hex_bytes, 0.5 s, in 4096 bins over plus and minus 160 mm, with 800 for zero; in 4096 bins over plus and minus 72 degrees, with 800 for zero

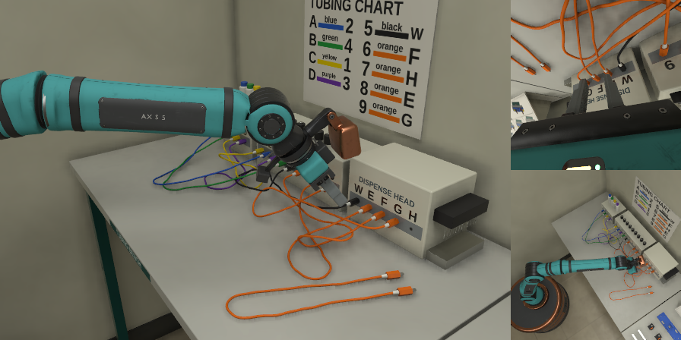R 148 422 791, 59 79 13, -21 -1 98, 27. Camera 1384, -1 42 91, 100 3 0

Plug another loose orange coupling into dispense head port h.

7E831DAB282F7F784CC05
